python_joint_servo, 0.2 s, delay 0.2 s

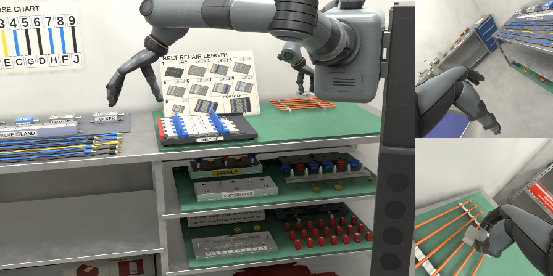R joints 46 109 -88 81 -97 71 -55, 285 -693 91, 1 -1 -100, -71 -70 0, 32, tips 16 23 123, 26 72 125, 6 72 124, -14 68 121. L joints 63 107 -59 105 -97 61 -135, 542 403 303, 0 0 -100, -92 -39 0, 96, tips 17 13 122, 29 -106 123, 6 -107 125, -18 -107 121. Torso joints 716. Base. Camera -86 1515 598, 35 -89 -31, -93 -35 -3
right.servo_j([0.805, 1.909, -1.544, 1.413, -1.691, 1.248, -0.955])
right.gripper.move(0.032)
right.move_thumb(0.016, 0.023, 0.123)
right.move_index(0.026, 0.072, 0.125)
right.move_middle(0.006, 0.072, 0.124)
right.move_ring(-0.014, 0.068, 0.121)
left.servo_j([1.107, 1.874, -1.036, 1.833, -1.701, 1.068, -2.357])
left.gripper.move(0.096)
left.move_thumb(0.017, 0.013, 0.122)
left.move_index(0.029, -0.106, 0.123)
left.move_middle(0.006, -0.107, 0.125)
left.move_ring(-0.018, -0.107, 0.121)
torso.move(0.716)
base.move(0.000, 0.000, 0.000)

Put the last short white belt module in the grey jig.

right.servo_j([0.870, 1.795, -1.454, 1.510, -1.732, 1.456, -0.733])
right.gripper.move(0.017)
right.move_thumb(0.019, 0.041, 0.118)
right.move_index(0.025, 0.061, 0.123)
right.move_middle(0.006, 0.066, 0.122)
right.move_ring(-0.015, 0.066, 0.120)
left.servo_j([1.107, 1.874, -1.036, 1.832, -1.700, 1.067, -2.357])
